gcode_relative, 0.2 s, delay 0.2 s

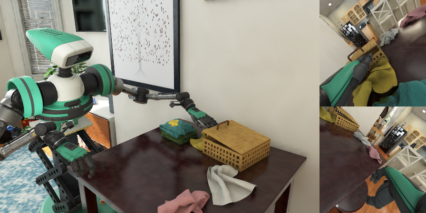R 502 -190 821, 17 5 -98, 92 35 18, 43, tips 15 18 125, 24 76 125, 6 76 126, -10 41 66, -22 39 60. L 608 440 795, 24 -5 -97, -96 17 -24, 30, tips 55 -104 74, 27 -144 96, 5 -153 102, -18 -145 97, -40 -122 85. Camera 1264 -603 1352, -63 71 -32, 75 66 -3

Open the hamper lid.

T1 G91 G1 X0.0 Y0.0 Z0.0 A0.0 B0.0 C0.0 S43.7
T2 G91 G1 X0.0 Y0.0 Z0.0 A0.0 B0.0 C0.0 S29.8
